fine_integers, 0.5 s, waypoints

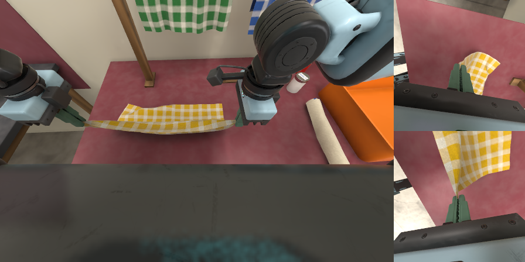R 369 -117 967, 0 0 -100, 100 2 0, 2. L 368 325 967, 0 -1 -100, 100 1 0, 2. Base. Head 0 63. Camera 182 0 1275, 45 0 -89, 0 -100 0
36923,-11658,96726,-22005,-22372,42,183,36847,32508,96677,22082,22280,-37,226,0,0,0,14,11008

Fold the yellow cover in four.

35512,-11639,95890,-22032,-22397,24,5,35408,32435,95856,22111,22304,-69,0,0,45,0,14,11003
